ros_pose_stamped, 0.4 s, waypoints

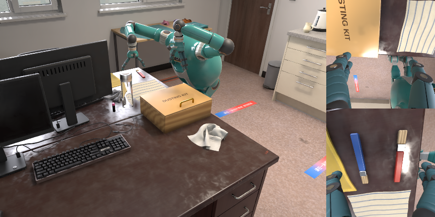R 429 -218 71, 0 0 -100, -99 11 0, 126, tips 0 -92 134, 12 91 135, -12 91 135. L 387 309 258, 0 0 -100, 0 -100 0, 126, tips 0 75 145, 12 -74 147, -12 -74 147. Base. Camera 1302 1485 810, -49 -71 -51, -83 56 1
right_pose: {position: {x: 0.4289, y: -0.2177, z: 0.0712}, orientation: {x: 0.667, y: -0.745, z: 0.002, w: 0.000}}
right_gripper: {position: 0.1261}
right_thumb: {thumb_x: 0.0000, thumb_y: -0.0924, thumb_z: 0.1344}
right_index: {index_x: 0.0115, index_y: 0.0912, index_z: 0.1351}
right_middle: {middle_x: -0.0115, middle_y: 0.0912, middle_z: 0.1351}
left_pose: {position: {x: 0.3866, y: 0.3087, z: 0.2584}, orientation: {x: 1.000, y: 0.000, z: 0.000, w: 0.000}}
left_gripper: {position: 0.1261}
left_thumb: {thumb_x: 0.0000, thumb_y: 0.0751, thumb_z: 0.1454}
left_index: {index_x: 0.0115, index_y: -0.0741, index_z: 0.1465}
left_middle: {middle_x: -0.0115, middle_y: -0.0741, middle_z: 0.1465}
base: {forward: 0.0000, left: 0.0000, turn_left: 0.000}

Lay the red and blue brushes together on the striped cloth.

right_pose: {position: {x: 0.4296, y: -0.2214, z: 0.0012}, orientation: {x: 0.667, y: -0.745, z: 0.001, w: 0.000}}
right_index: {index_x: 0.0115, index_y: 0.0908, index_z: 0.1357}
right_middle: {middle_x: -0.0115, middle_y: 0.0908, middle_z: 0.1357}
base: {forward: -0.0001, left: 0.0000, turn_left: 0.000}
